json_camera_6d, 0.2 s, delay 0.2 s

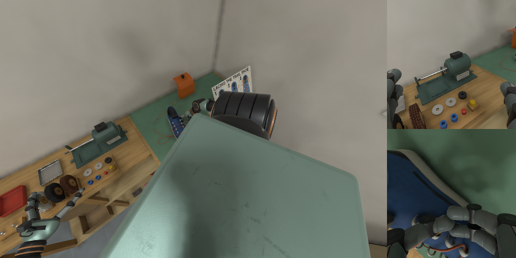R -64 -45 958, -44 43 79, 86 46 22, 0, tips 0 -6 128, 12 3 130, -12 4 130. L -538 260 515, -20 -71 68, 97 -2 26, 126, tips 0 75 145, 12 -74 147, -12 -74 147. Base. Head -62 57. Camera 1649, 0 -54 -84
{"right": {"position": [-0.064, -0.045, 0.958], "rotation": [0.273, -0.775, 0.570, 0.857, 0.465, 0.222], "gripper": 0.000, "thumb": [0.000, -0.006, 0.128], "index": [0.012, 0.003, 0.130], "middle": [-0.012, 0.004, 0.130]}, "left": {"position": [-0.538, 0.260, 0.515], "rotation": [0.168, -0.709, -0.685, 0.966, -0.020, 0.257], "gripper": 0.126, "thumb": [0.000, 0.075, 0.145], "index": [0.012, -0.074, 0.147], "middle": [-0.012, -0.074, 0.147]}, "base": [0.000, 0.000, 0.000], "head": [-1.089, 0.998]}

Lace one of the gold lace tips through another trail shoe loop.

{"right": {"position": [-0.048, -0.048, 0.965], "rotation": [0.273, -0.774, 0.571, 0.857, 0.466, 0.221], "gripper": 0.000, "thumb": [0.000, -0.003, 0.127], "index": [0.012, 0.002, 0.129], "middle": [-0.012, 0.002, 0.129]}, "left": {"position": [-0.538, 0.260, 0.515], "rotation": [0.168, -0.708, -0.686, 0.966, -0.020, 0.257], "gripper": 0.126, "thumb": [0.000, 0.075, 0.145], "index": [0.012, -0.074, 0.147], "middle": [-0.012, -0.074, 0.147]}, "base": [0.000, 0.000, 0.000], "head": [-1.087, 0.999]}
